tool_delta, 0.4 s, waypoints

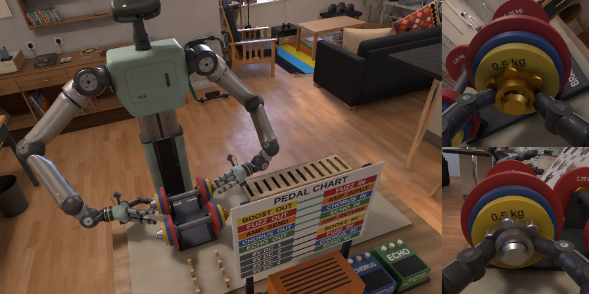R -355 881 844, 96 8 28, 29 -17 -94, 32, tips 0 -26 143, 23 78 145, 0 24 145, -23 84 143. L -95 884 934, -88 12 -47, -27 68 68, 32, tips 0 25 143, 23 -88 141, 0 -25 146, -23 -77 145. Base. Camera 980, -5 59 81, 100 8 0

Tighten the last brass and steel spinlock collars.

R498499506500500513484t500520493i500500500m500468485r500505497 L504501507503502511483t500480493i500498499m500536483r500499499 B500500500
